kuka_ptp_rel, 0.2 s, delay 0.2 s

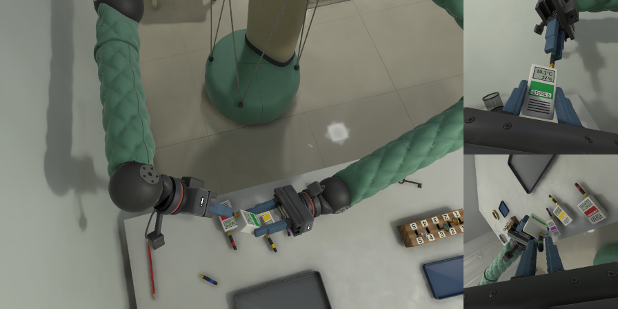R joints 71 -18 -58 49 90 -84 -147, 776 479 243, -38 59 -72, 30 -65 -69, 16. L joints 24 84 -51 106 -119 -33 -12, 743 544 187, 85 -51 14, -40 -80 -44, 44. Torso joints 647. Camera 845 560 923, -25 -21 -95, -65 76 0

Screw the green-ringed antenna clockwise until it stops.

R: GRIP(0.0)
L: GRIP(34.2)
